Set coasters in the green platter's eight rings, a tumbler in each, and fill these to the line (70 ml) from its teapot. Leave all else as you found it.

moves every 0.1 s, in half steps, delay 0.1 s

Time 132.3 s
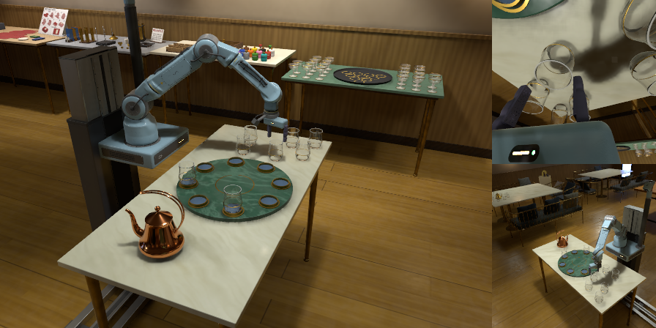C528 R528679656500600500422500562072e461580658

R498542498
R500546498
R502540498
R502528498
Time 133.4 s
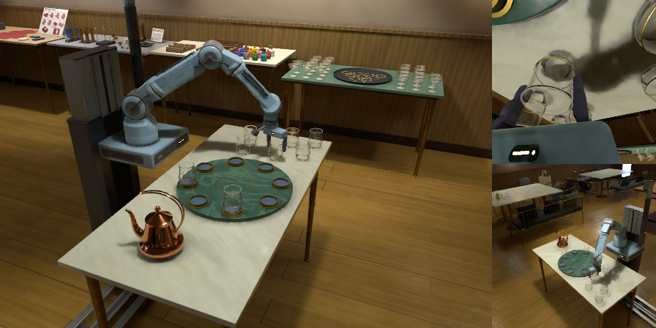C528 R527691655500600500422500562072e465586657

hold
hold
R500500500500500500492
hold
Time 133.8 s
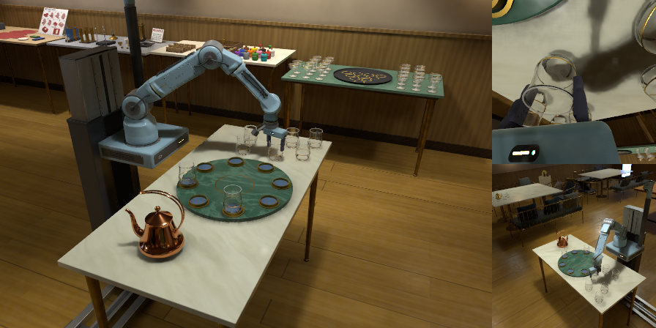C528 R527691655500600500422500562062e465586657

hold
hold
R500496498e499498506
R499478492
R500458480
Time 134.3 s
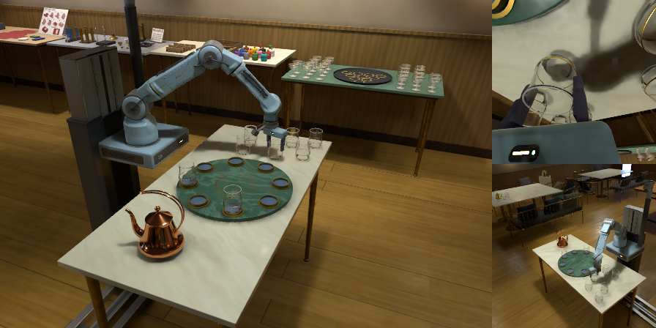C528 R527690655500600500422500562061e465586658

R496450448
R490452419
R488460403
R490466399
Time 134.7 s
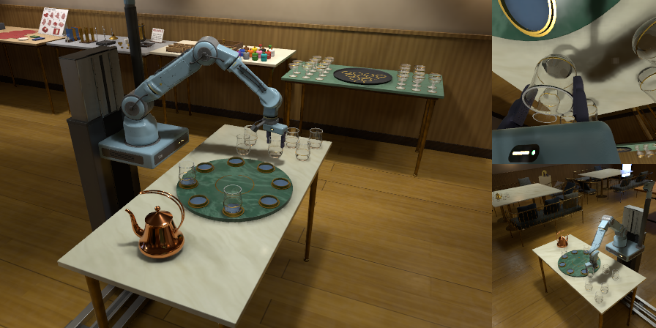C528 R526680642500600500422500562061e461582652

R489474397
R487476395
R487480395
R487484393
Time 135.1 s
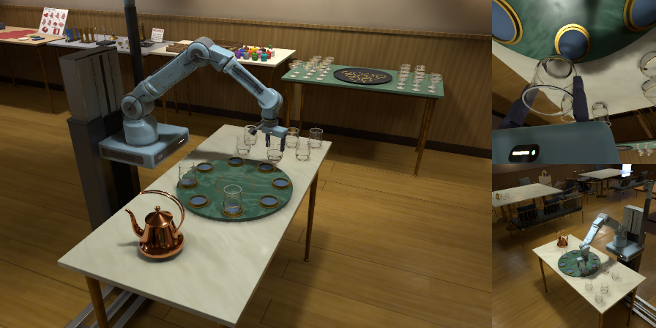C528 R523674620500600500422500562061e457580640

R487488393
R487490393
R487496393
R485500393
